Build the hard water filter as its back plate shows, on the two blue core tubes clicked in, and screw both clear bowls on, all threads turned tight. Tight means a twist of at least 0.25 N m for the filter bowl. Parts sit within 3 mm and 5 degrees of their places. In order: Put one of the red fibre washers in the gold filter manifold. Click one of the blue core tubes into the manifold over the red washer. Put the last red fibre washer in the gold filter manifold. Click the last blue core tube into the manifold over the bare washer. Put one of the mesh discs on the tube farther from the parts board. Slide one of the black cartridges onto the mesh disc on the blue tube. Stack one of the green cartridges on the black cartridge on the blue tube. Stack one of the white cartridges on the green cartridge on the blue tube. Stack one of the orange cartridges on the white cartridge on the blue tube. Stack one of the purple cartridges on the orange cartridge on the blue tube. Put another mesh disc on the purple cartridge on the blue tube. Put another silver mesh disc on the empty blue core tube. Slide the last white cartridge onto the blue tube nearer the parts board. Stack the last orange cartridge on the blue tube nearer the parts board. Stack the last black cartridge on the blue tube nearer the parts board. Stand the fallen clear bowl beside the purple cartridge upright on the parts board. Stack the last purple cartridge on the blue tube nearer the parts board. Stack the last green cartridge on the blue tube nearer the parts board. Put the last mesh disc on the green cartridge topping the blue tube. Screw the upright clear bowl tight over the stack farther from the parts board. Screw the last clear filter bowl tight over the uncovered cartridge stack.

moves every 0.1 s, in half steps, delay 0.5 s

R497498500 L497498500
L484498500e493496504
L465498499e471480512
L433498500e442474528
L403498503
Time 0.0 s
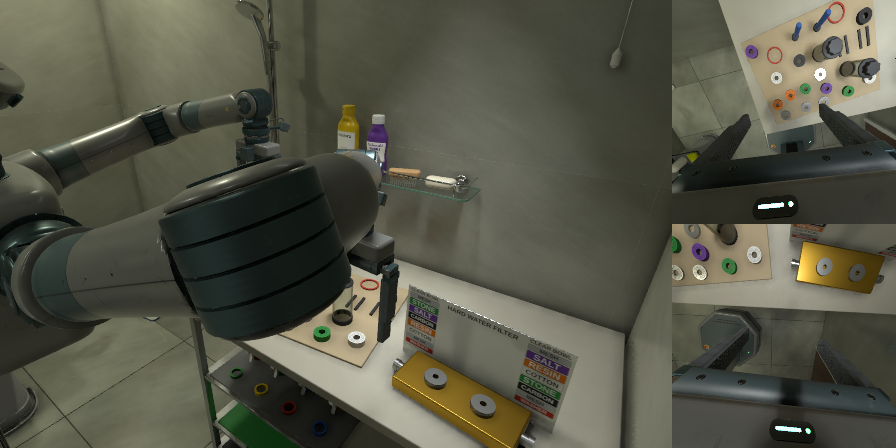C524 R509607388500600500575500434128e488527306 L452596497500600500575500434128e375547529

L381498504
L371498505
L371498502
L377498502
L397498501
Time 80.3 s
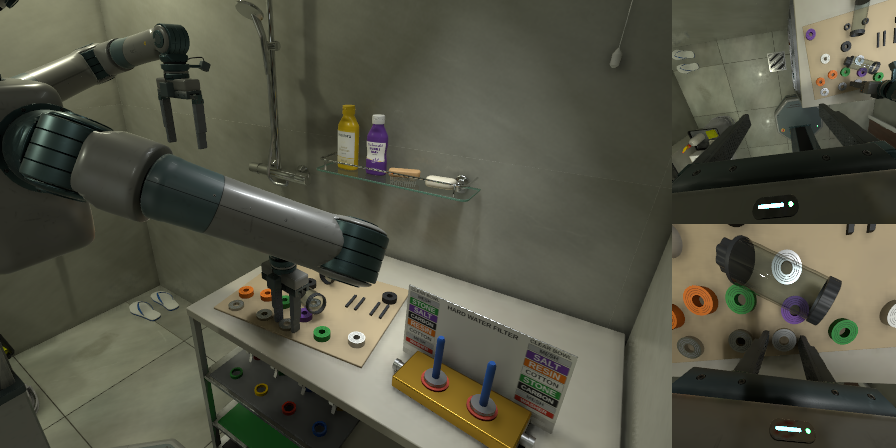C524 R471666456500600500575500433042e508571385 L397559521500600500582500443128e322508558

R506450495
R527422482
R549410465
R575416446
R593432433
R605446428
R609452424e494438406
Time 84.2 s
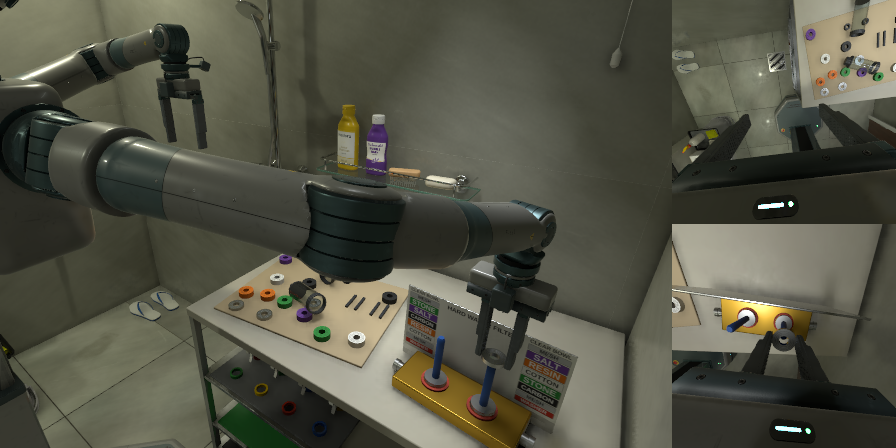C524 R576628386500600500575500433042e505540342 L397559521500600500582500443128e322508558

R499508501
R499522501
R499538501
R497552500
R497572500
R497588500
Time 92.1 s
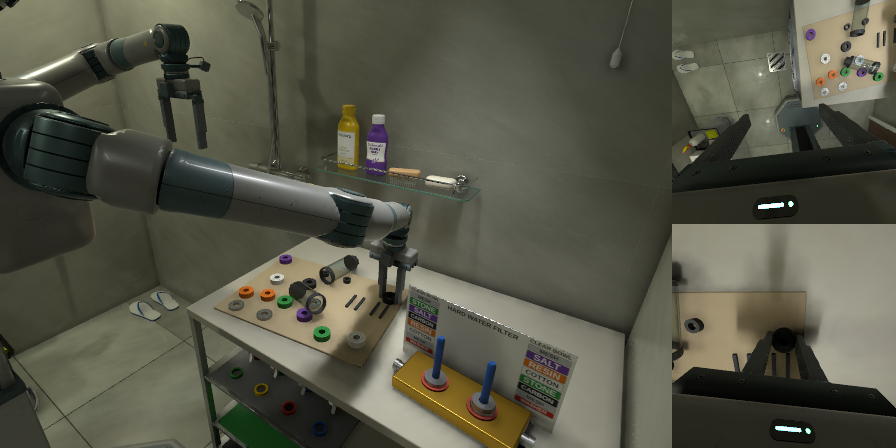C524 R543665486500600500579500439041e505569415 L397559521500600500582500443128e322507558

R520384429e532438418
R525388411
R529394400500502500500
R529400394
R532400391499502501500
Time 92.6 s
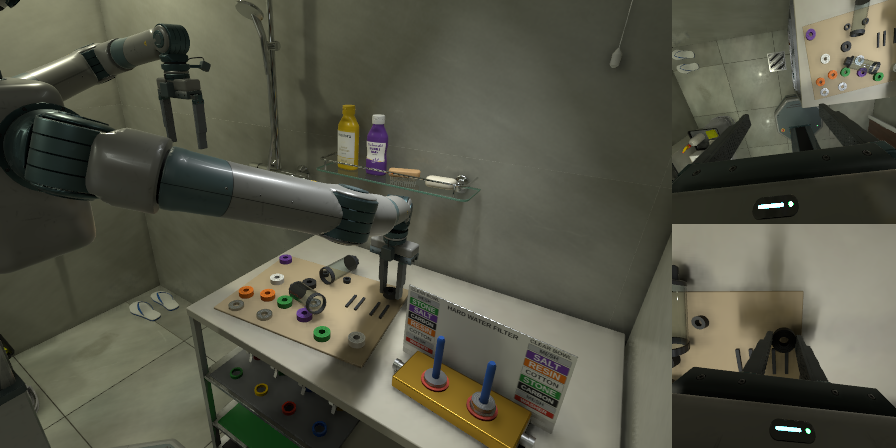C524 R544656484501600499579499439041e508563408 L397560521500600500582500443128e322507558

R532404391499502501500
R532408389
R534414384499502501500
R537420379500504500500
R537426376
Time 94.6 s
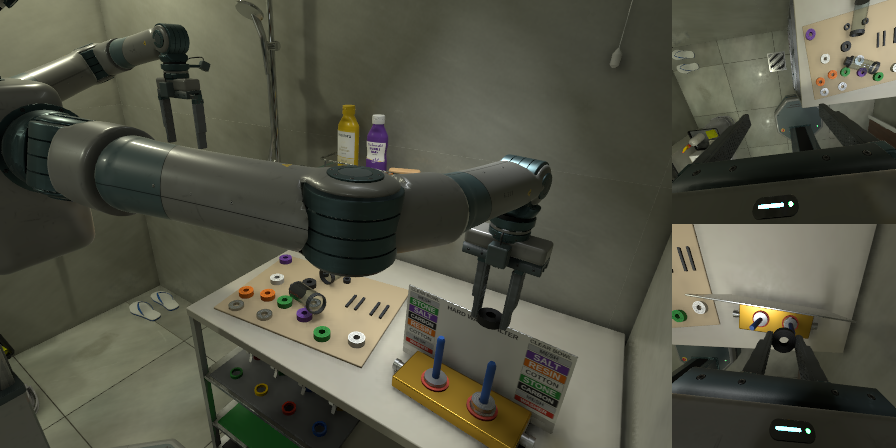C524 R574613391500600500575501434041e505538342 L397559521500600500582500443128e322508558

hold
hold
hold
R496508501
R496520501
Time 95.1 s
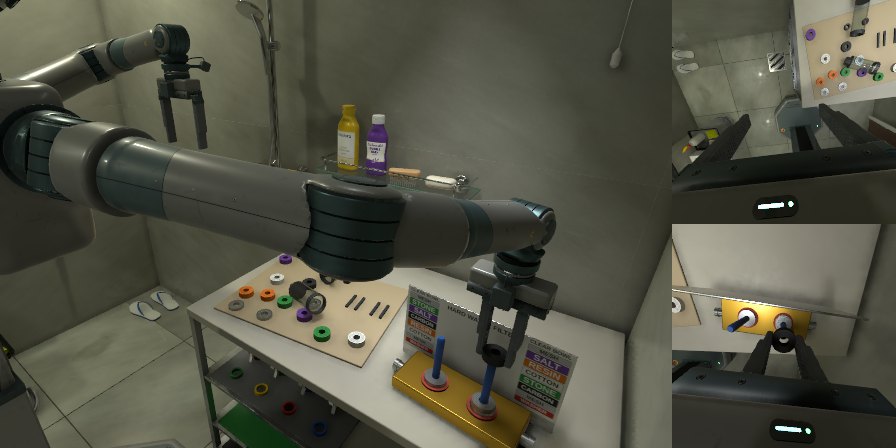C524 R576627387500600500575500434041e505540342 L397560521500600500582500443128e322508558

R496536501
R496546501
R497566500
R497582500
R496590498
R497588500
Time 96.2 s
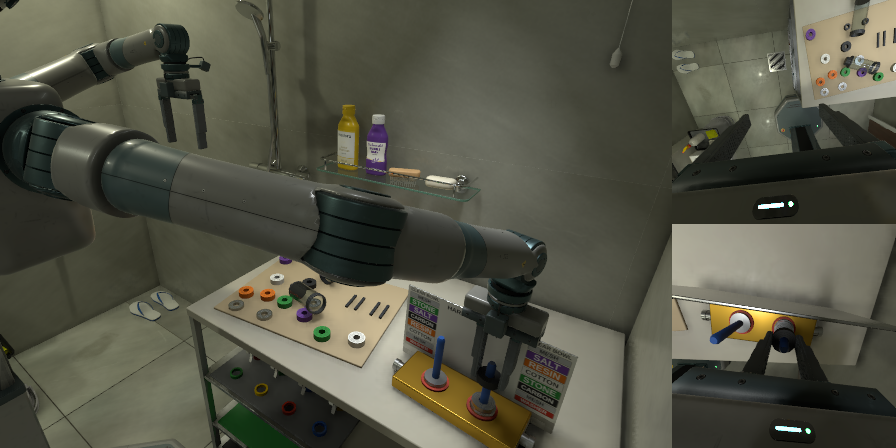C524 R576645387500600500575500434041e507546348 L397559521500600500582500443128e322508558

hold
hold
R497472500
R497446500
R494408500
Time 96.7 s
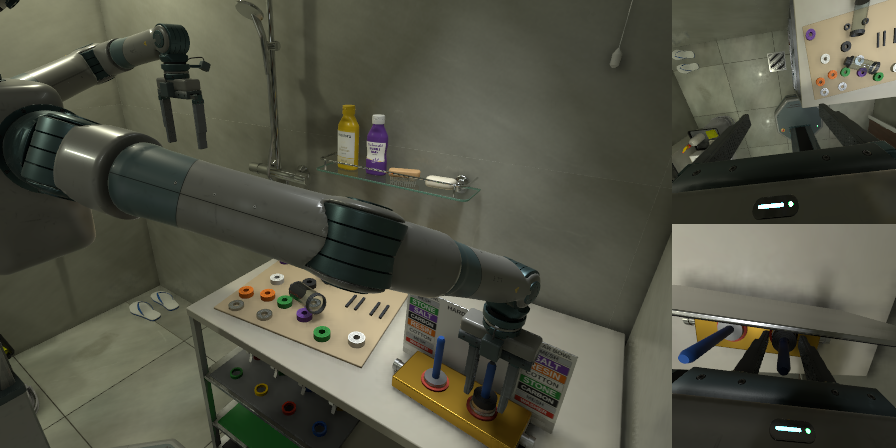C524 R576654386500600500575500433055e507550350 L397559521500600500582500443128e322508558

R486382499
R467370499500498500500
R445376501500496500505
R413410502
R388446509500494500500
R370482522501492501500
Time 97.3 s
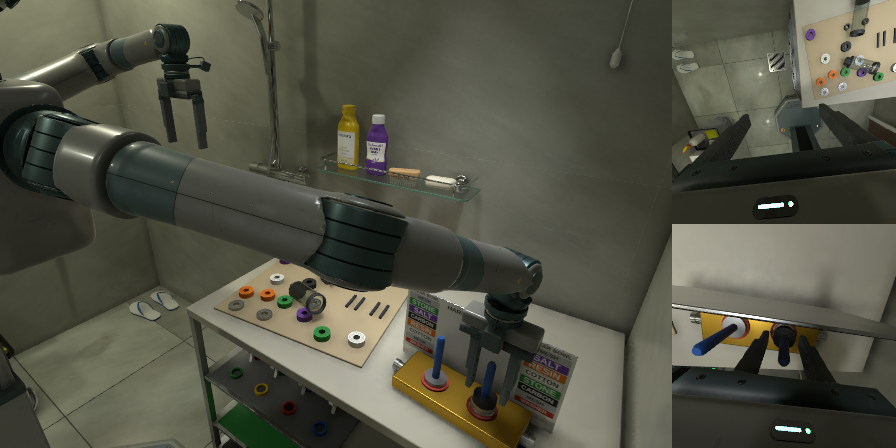C524 R576645387500600500575500433055e506545346 L397559521500600500582500443128e322508558

R366504539501492501500
R368520556501492501500
R374528569500492503500
R382534581500492503500
R388536588500492503500
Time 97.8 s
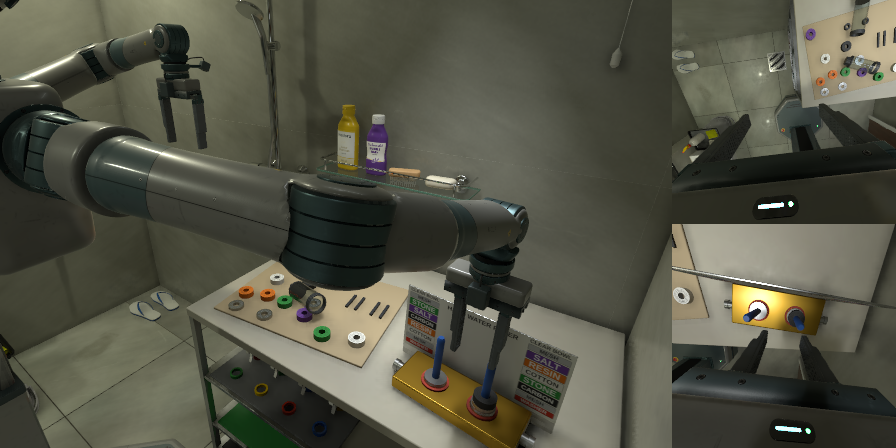C524 R561626388501600499576499436060e499536330 L397559521500600500582500443128e322508558

R395536596501492501500
R399536597501492501500
R403538602501492501500e537536572
R406538602501492501500e538536582
R407538603501492501500
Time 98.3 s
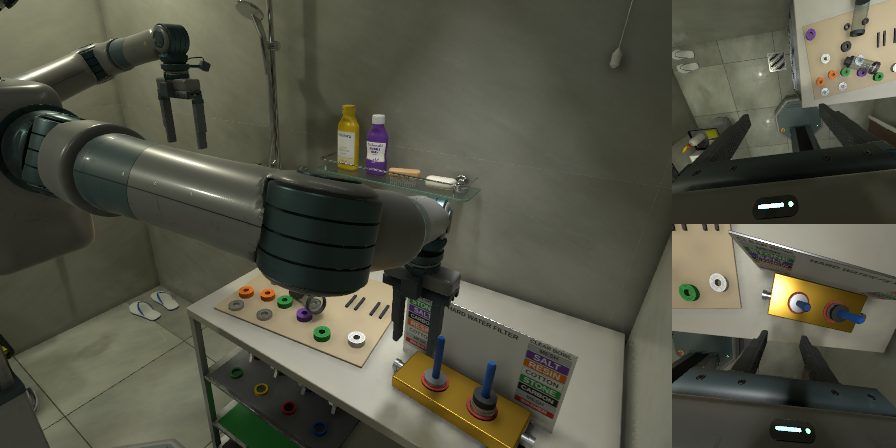C524 R539629398501600499580499440060e498535328 L397559521500600500582500443128e322508558

R407538603500492500500
R407538603500492500500
R407540601500492500500
R418552591503492500500
R430564575
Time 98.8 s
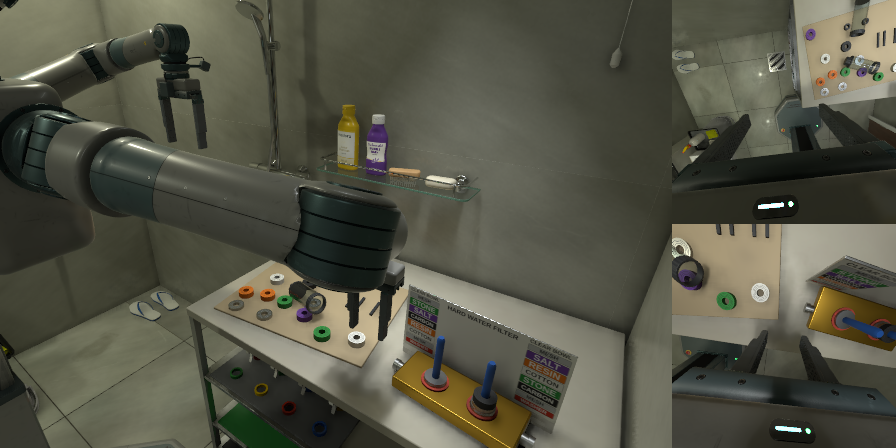C524 R517639421500600500583500445060e505543343 L397559521500600500582500443128e322508558

R452566551501496501500
R471556528
R487536512
hold
hold
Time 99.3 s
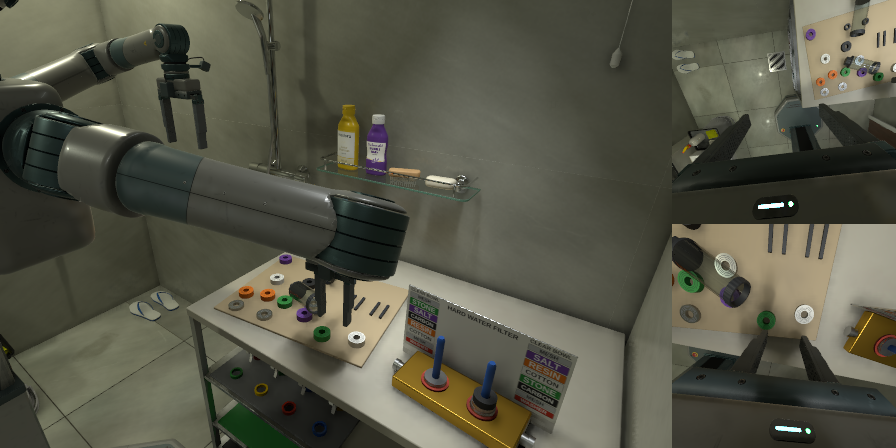C524 R499648441500600500586500449060e510554363 L397560521500600500582500443128e322508558

hold
hold
R499514499
R499530499
R497542497
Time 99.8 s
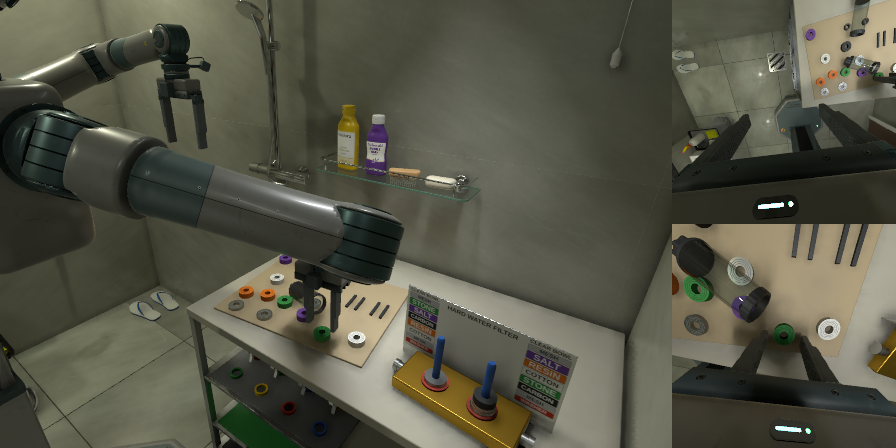C524 R494657446499600500587500450060e510559368 L397559521500600500582500443128e322508558

R496540498
R496528498
hold
R497502500
R497498500500500497478
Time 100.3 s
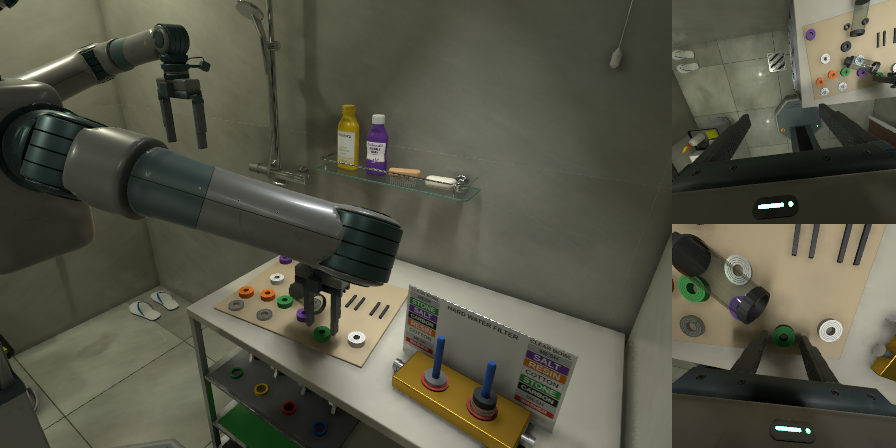C524 R494661446499600500587500450060e510561369 L397559521500600500582500443128e322508558

hold
hold
R499498499500500500500
Re502494506
R499498499500500500493
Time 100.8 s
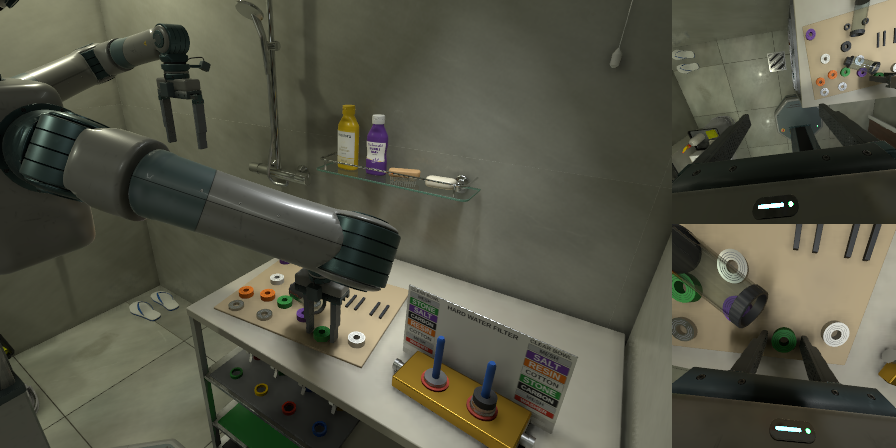C524 R494665446500600500587500450045e509562370 L397559521500600500582500443128e322508558

R499498499500500500504
hold
R497498500
hold
hold
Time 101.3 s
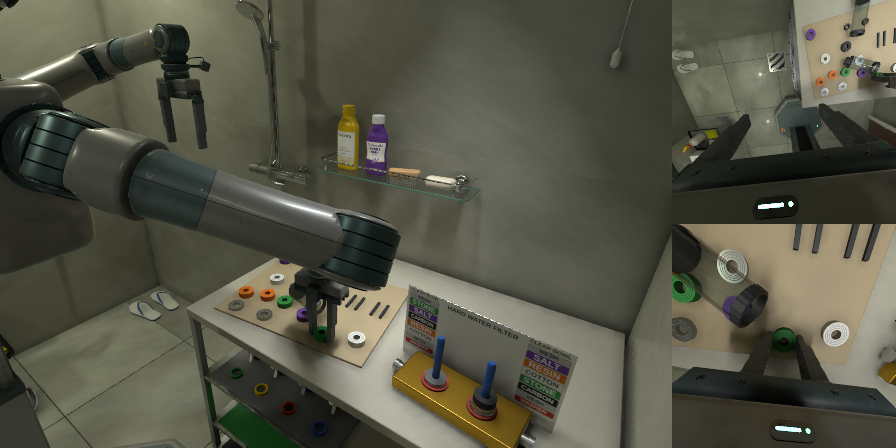C524 R494665446500600500587500450042e510562370 L397559521500600500582500443128e322508558

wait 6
R499476499
R504450496
R522420483500502500500
R543404467500504500500
R568406447500506500500
R586418434500506500500
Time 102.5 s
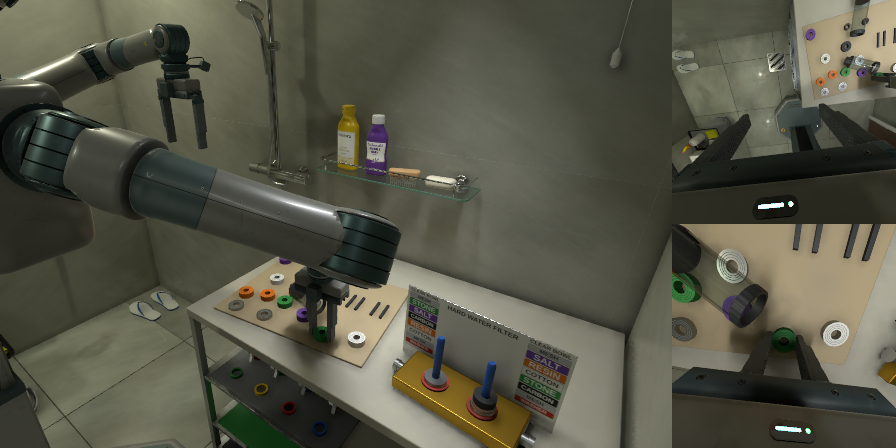C524 R494665446500600500587500451042e510562370 L397559521500600500582500443128e322508558

R595428426500508500500
R599434425500508500500
R601434424500508500500
R601436424499508499500
R601436424499508499500
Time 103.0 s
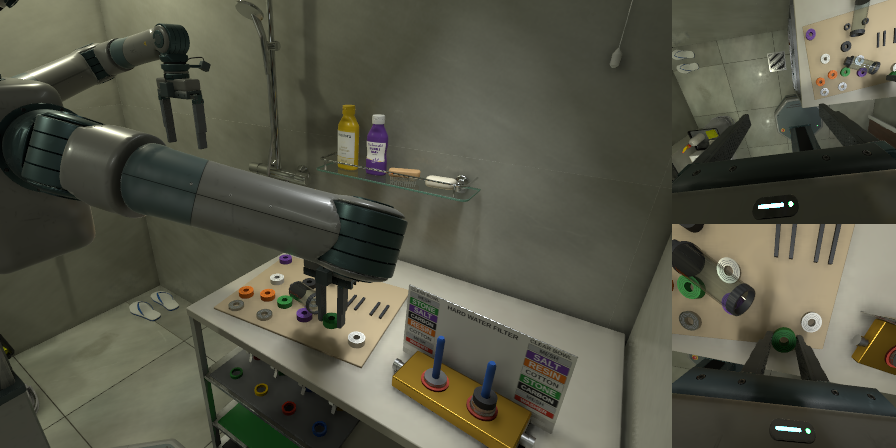C524 R504648439500600500586500448042e510551359 L397559521500600500582500443128e322508558

R600436422499508499500
R602438423500508500500
R604440421500508500500
R605444420499508499500
R605450420499508499500
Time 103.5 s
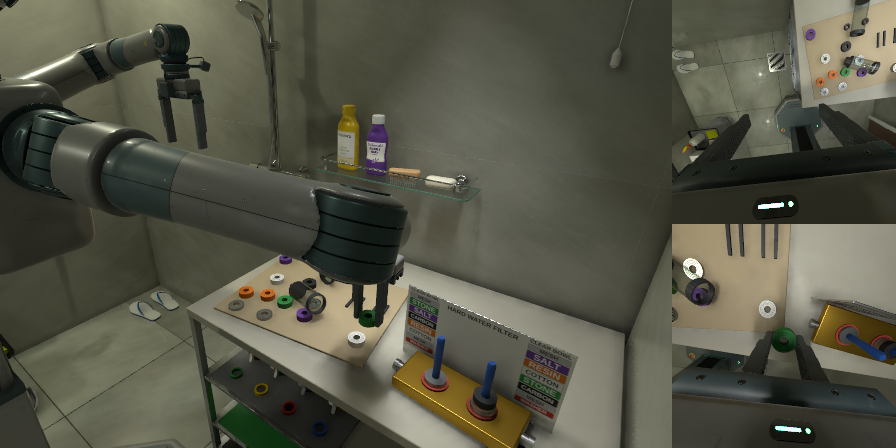C524 R525635423500600500583500444042e506543344 L397559521500600500582500443128e322508558

R607456419499508499500
R607462419499508499500
R608470417500508497500
R605482420500508497500
R591508430
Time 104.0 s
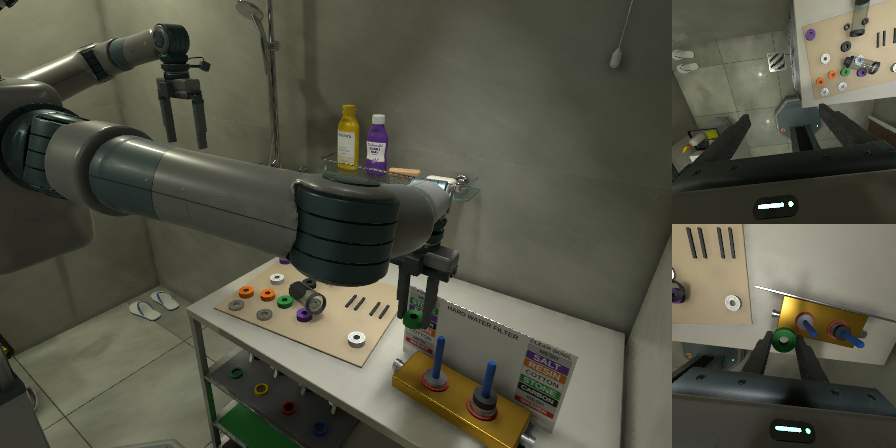C524 R548623407499600500579501439042e503538337 L397559521500600500582500443128e322508558

R571530445499506499500e516512534
R546546465
R524546482
R509532492
hold
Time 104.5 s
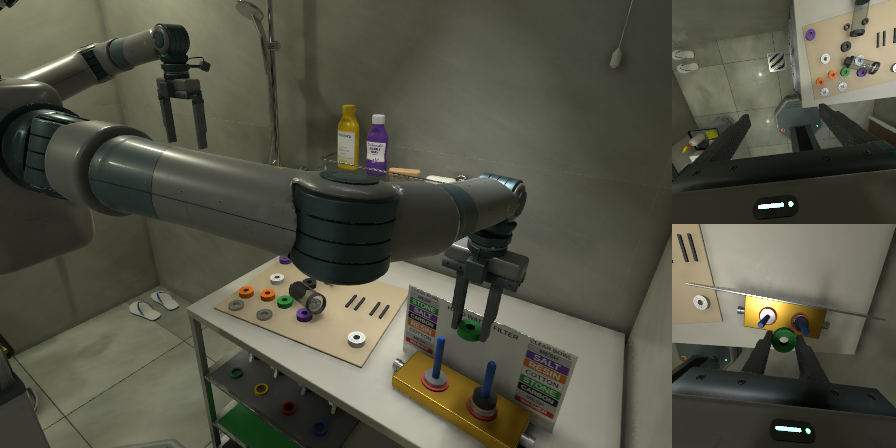C524 R570619391499600501576501435042e503538339 L397559521500600500582500443128e322508558

hold
hold
hold
hold
R494510500
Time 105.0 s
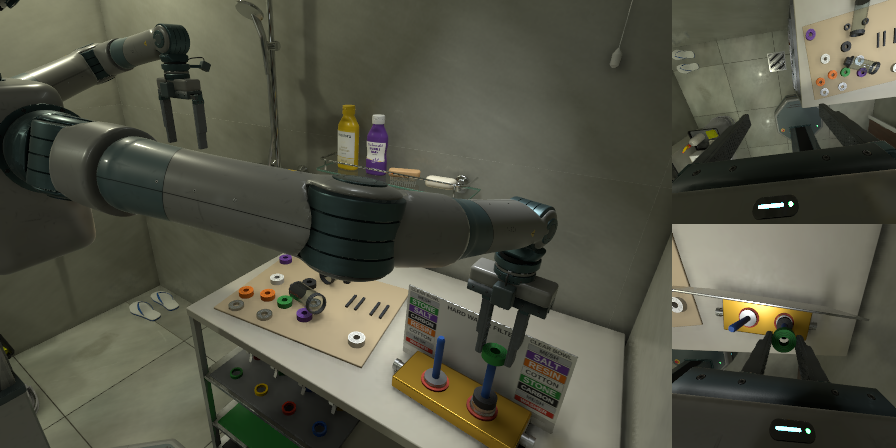C524 R576627387500600500575500433042e505540342 L397559521500600500582500443128e322508558

R493526498
R493546498
R497560500
R497578500
R497590500
R497582500
R496564498500500497513
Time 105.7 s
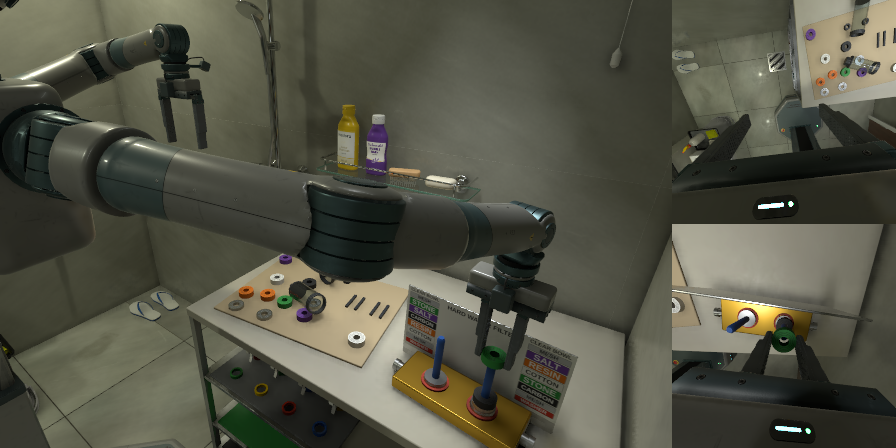C524 R576630387500600500575500433042e505541343 L397559521500600500582500443128e322508558

R497536500
hold
hold
hold
hold
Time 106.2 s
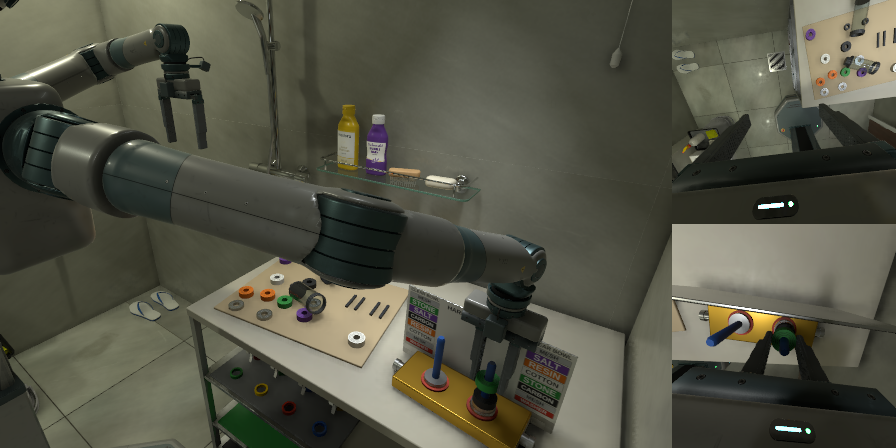C524 R576645387499600500575500433042e507546347 L397559521500600500582500443128e322508558

R499474499
R496446498
R492406499
R480382504
R458376513
R431390521500500500505
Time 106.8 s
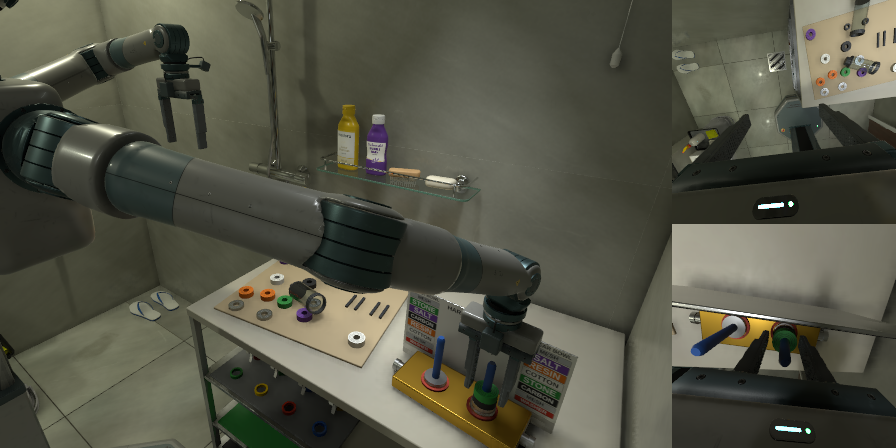C524 R576650387500600500575500433055e507548348 L397559521500600500582500443128e322508558

R402430534
R381470541
R372504552
R372524560500500503500
R377536572
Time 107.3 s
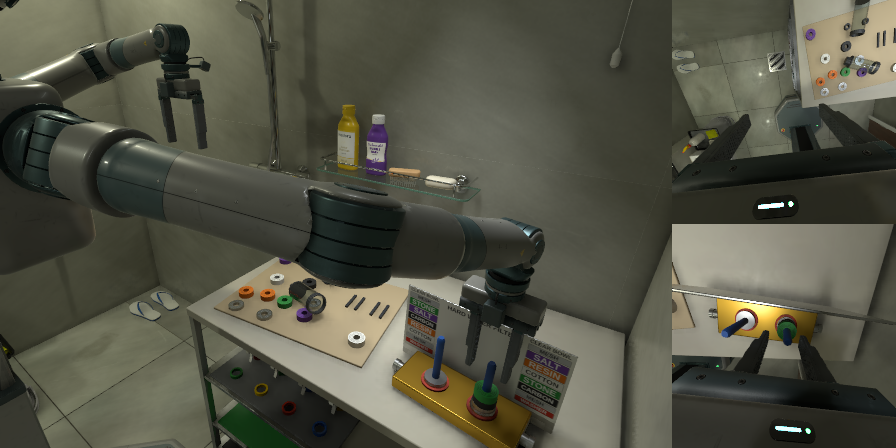C524 R572631388501600500575500433055e503540339 L397559521500600500582500443128e322508558

R383544582
R392546593
R402548598e529528554
R411550605e534534571
R421552610
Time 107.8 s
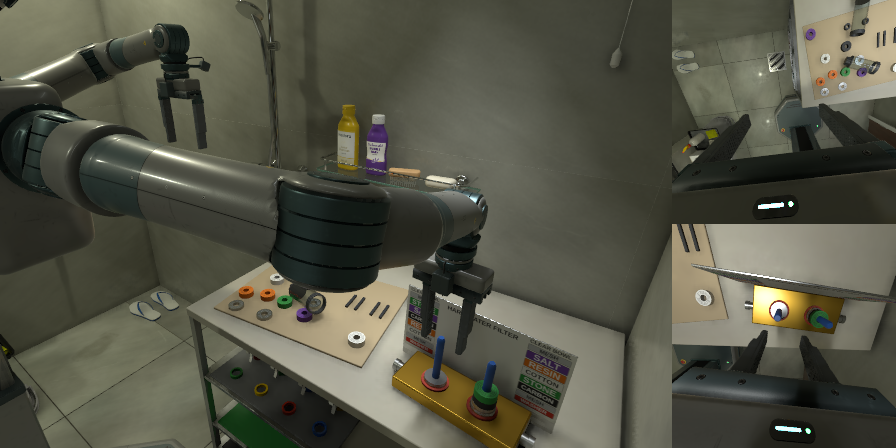C524 R549627397501600500574499433060e500536331 L397559521500600500582500443128e322508558

R431554615
R436556615
R446566604
R457576587
R468572558
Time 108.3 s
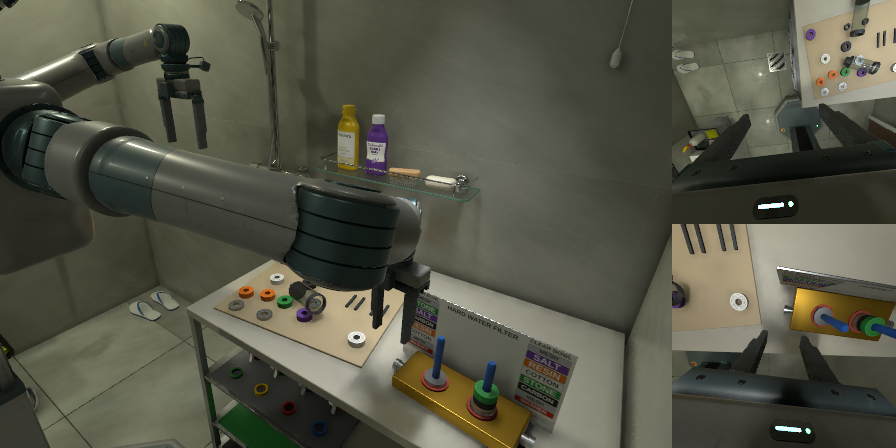C524 R529637417500600499574499433060e505542342 L397559521500600500582500443128e322508558

R483560532
R489536512
R496518504
hold
hold
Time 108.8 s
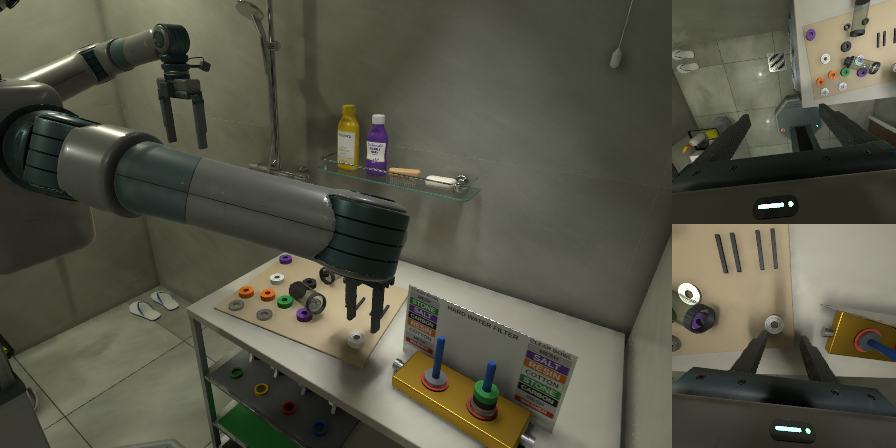C524 R518651438500600499575499433060e510553361 L397560521500600500582500443128e322508558

hold
R499514499
R499530499
R497540497
R496538498
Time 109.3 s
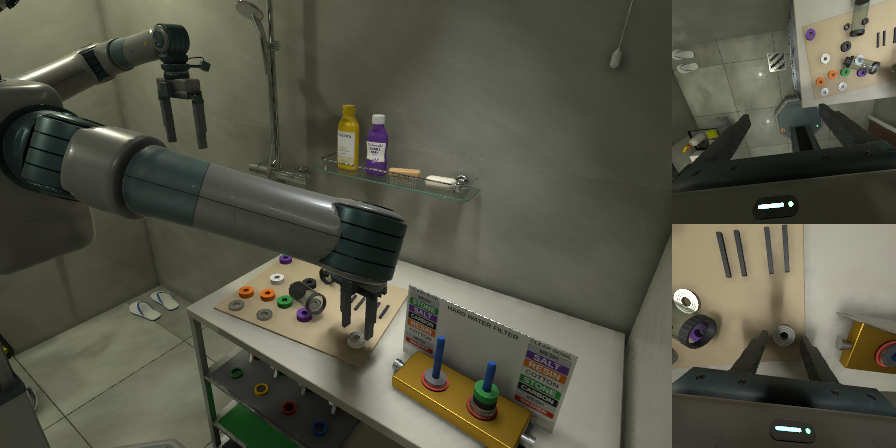C524 R516658441500600500575500433060e510555363 L397559521500600500582500443128e322508558

R497526500
R497512500e502502514
hold
R497498500500500500478
hold
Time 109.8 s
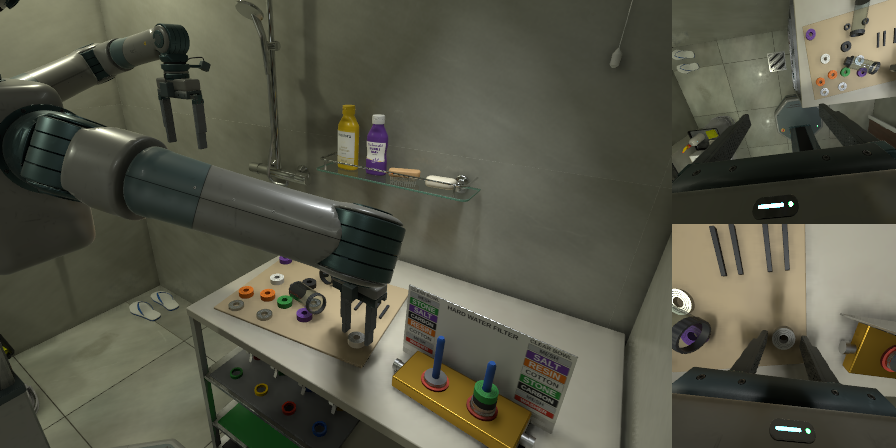C524 R516663441500600500575500433060e510558365 L397559521500600500582500443128e322508558

hold
R499498499501500499494
hold
hold
hold
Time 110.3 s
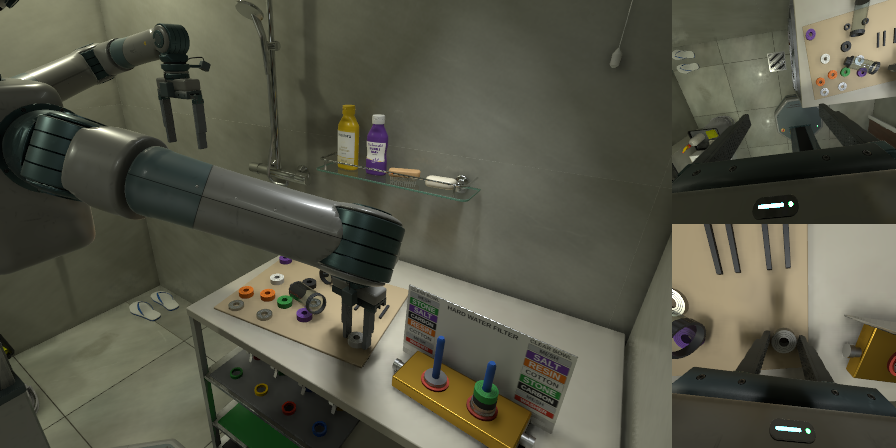C524 R516665441500600500575500433042e510558366 L397559521500600500582500443128e322508558

R499474499
R499448499
R505412493
R511388485
R529376469
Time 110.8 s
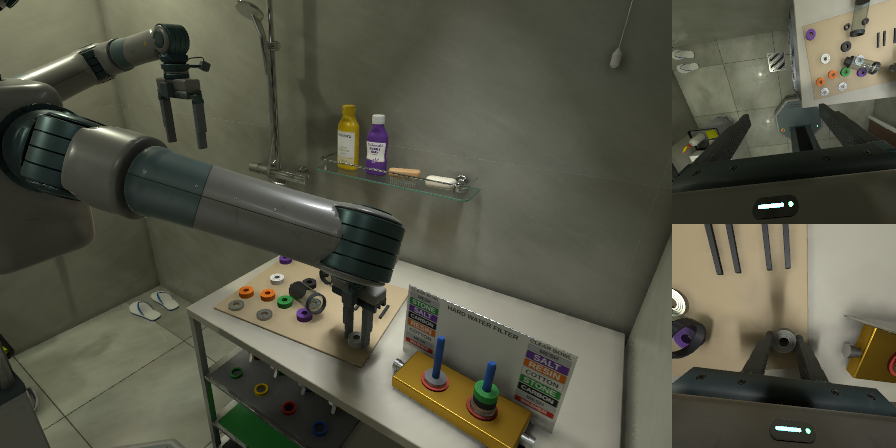C524 R516665441500600500575500433041e510558365 L397559521500600500582500443128e322508558

R544380456499500501500
R562396440
R575412428
R586430416
R592440413
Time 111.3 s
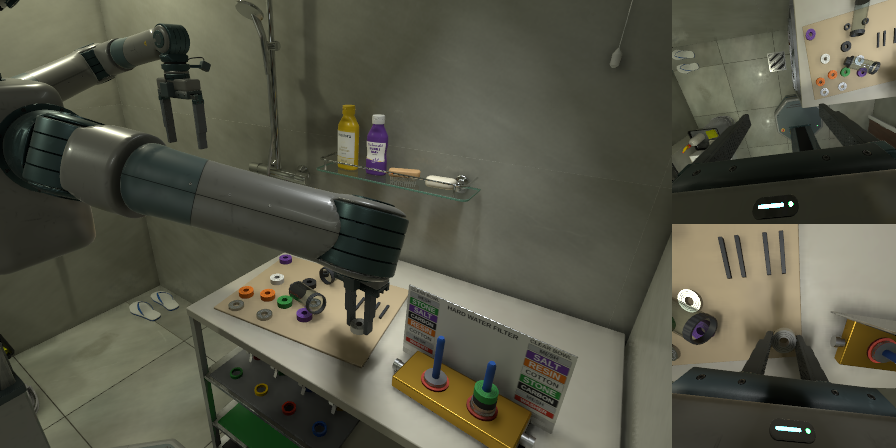C524 R519649439501600501575500433041e510551359 L397559521500600500582500443128e322508558

R593448409
R596450409
R595452408
R596452409
R596452409
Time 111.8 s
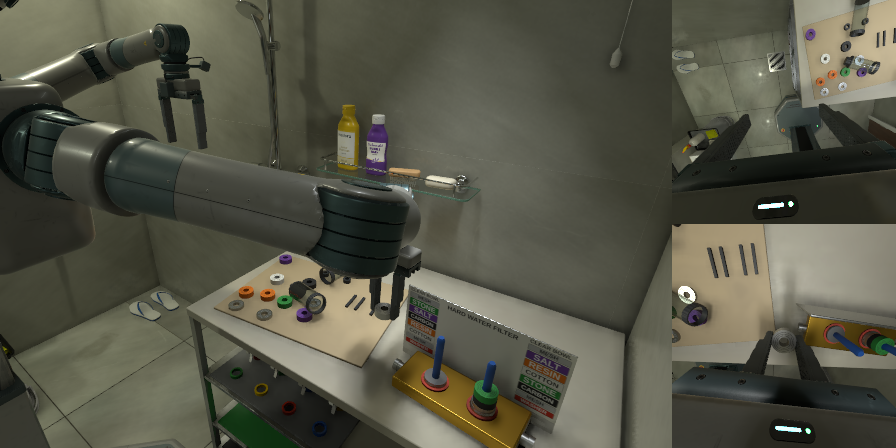C524 R534631424500600500575500433041e507542346 L397559521500600500582500443128e322508558

R596452409
R596458409
R593472409
R580506421
R562540437
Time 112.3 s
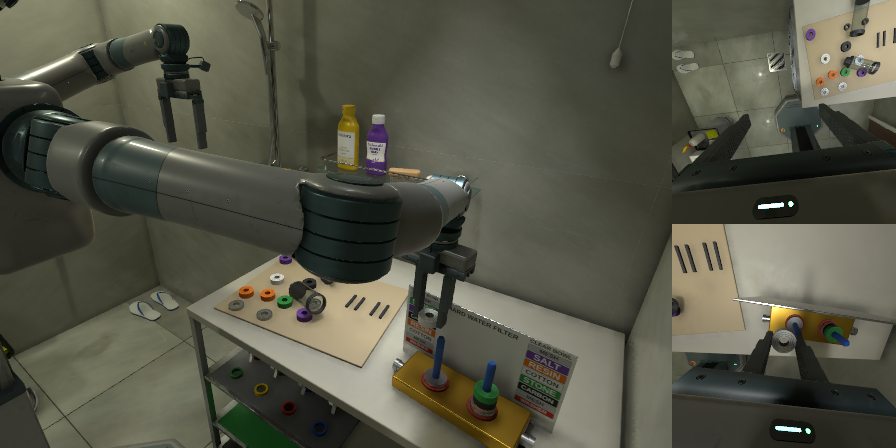C524 R553623408499600500575501433041e504539340 L397559521500600500582500443128e322508558

R538558461e510514523
R518554481e507512520
R505534493e509506516
hold
R497504500
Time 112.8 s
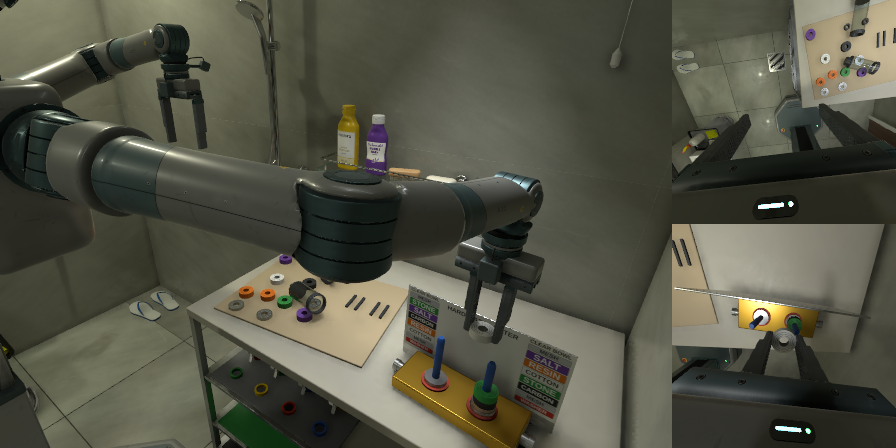C524 R573619389499600501574501433041e504539340 L397559521500600500582500443128e322508558

hold
hold
hold
R497508500
R497520500
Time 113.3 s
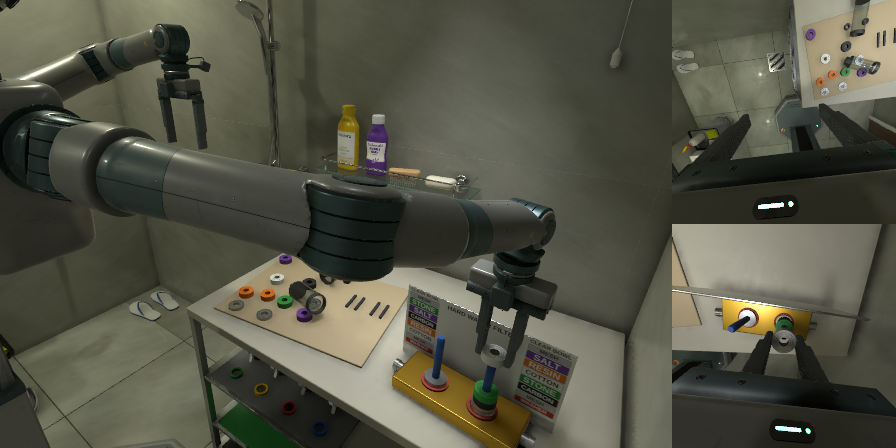C524 R576627387500600500575500433041e505540342 L397560521500600500582500443128e322508558

R497536500
R497548500
R499564499
R499574499
R499566499
R497552500500500500513
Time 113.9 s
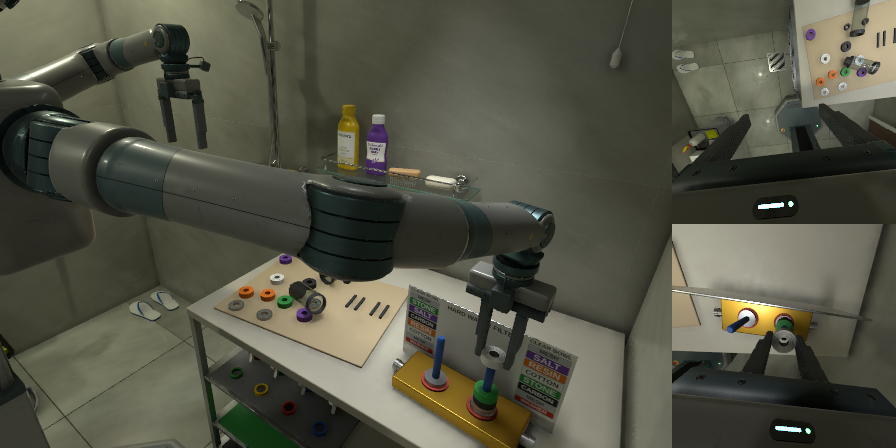C524 R576629387500600500575500433041e505541343 L397559521500600500582500443128e322508558

R496528498
hold
hold
R497498500
hold
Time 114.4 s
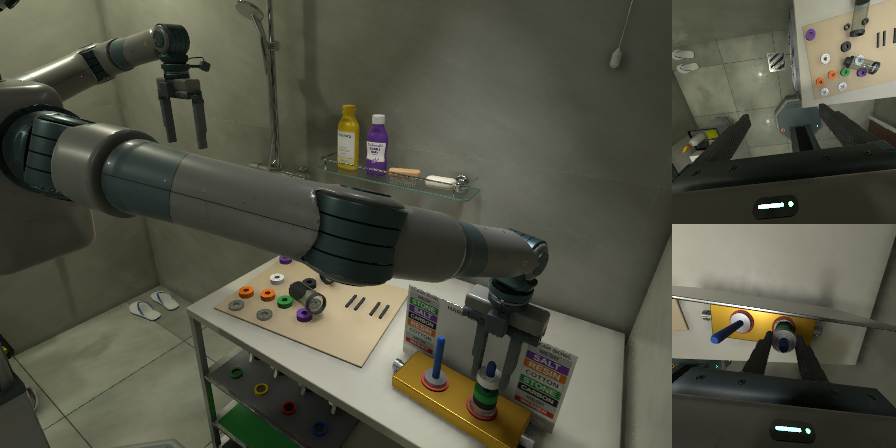C524 R576642387500600500575500433041e507545346 L397559521500600500582500443128e322508558

hold
hold
R497472500
R496442501
R490404504
R480382510
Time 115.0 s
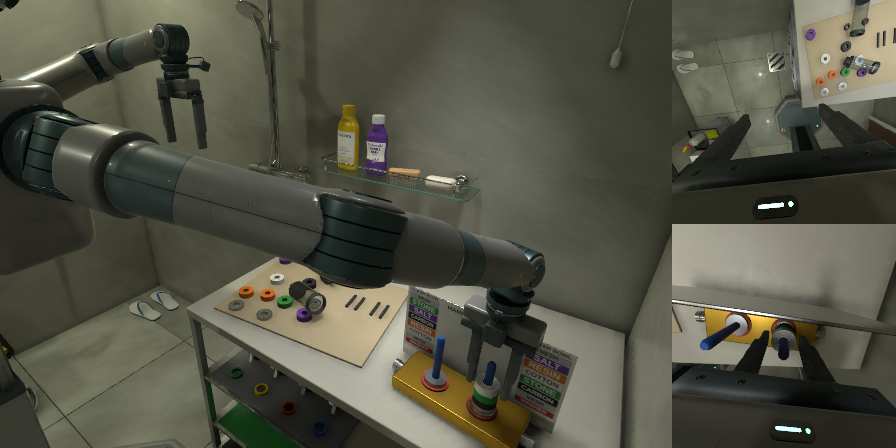C524 R576646387499600500575500433054e507546348 L397559521500600500582500443128e322508558

R457380527
R433396548500502500505
R410432567
R393466579500504500500
R384496584
R380514588
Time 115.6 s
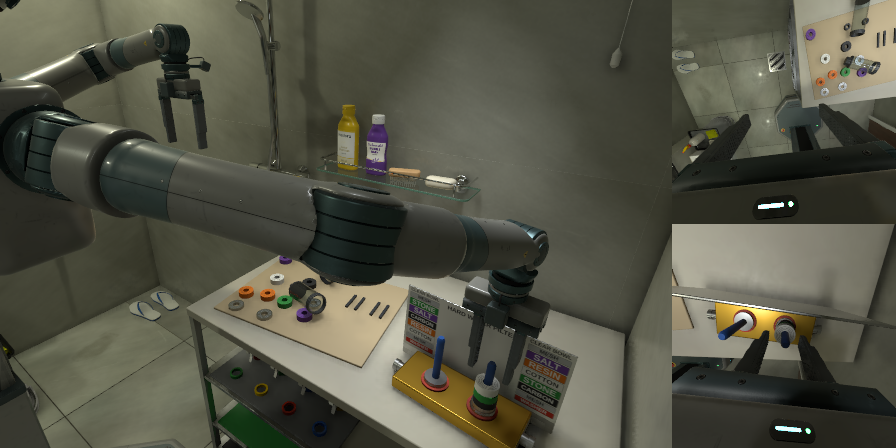C524 R574631388500600500575500433054e505540341 L397559521500600500582500443128e322508558

R380522588501502501500
R378526589501504501500
R380526588e516512534
R380524588501504501500e520512544
R381524586
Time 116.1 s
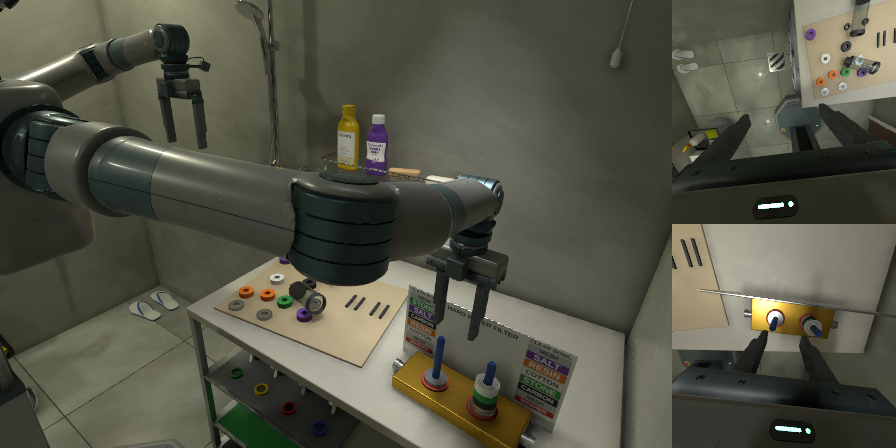C524 R556621402501600500573499432059e503538337 L397559521500600500582500443128e322508558

R380524588501502501500
R380524588501504501500
R380524588
R381524586
R381524586501502501500
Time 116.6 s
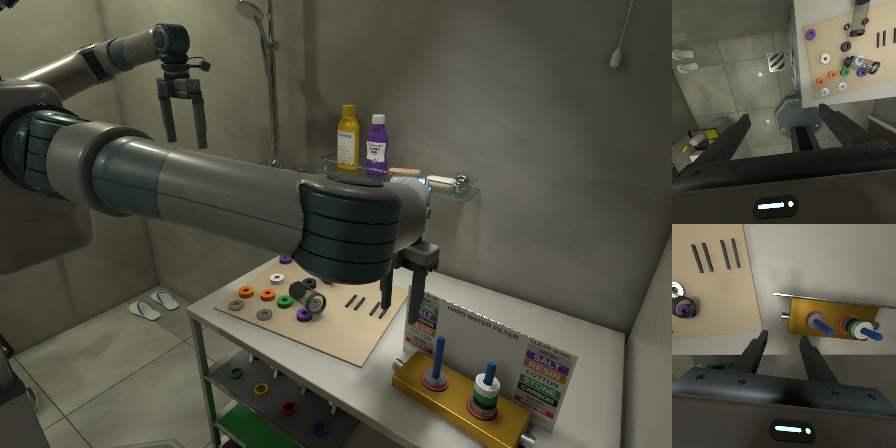C524 R532627420501600500572499430059e505540342 L397559521500600500582500443128e322508558

R381524586500504500500e522534601
R380524588
R381524586500504500500
R381524586
R381524586501502501500
